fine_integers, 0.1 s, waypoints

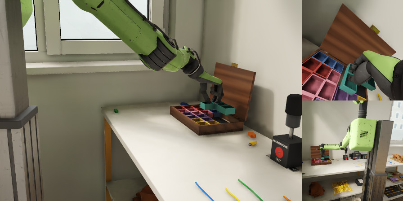R 447 -654 836, -2 -15 -99, 19 -97 15, 2, tips 15 37 124, 23 53 126, 6 54 125, -10 43 56. Base. Camera -741 -349 1154, 97 -5 -25, -5 -100 2
44680,-65432,83574,29780,2770,-571,173,1451,3692,12405,2307,5302,12559,591,5429,12523,-995,4321,5598,0,0,0

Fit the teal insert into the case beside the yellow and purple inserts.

45154,-67294,81692,29690,3550,-415,0,1619,5073,11957,2146,4529,12267,581,4922,12275,-992,4232,5592,-6,0,-3
